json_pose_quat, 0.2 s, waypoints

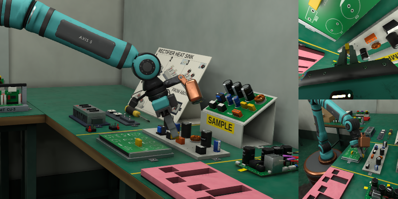R 557 -483 67, 28 -33 -90, 77 63 0, 10. Camera -610 -1416 442, 73 66 -18, 67 -74 4
{"arm": {"position": [0.557, -0.483, 0.067], "rotation": [0.203, 0.418, 0.881, -0.094], "gripper": 0.010}}

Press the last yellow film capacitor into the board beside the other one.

{"arm": {"position": [0.519, -0.468, 0.067], "rotation": [0.178, 0.584, 0.780, -0.136], "gripper": 0.000}}
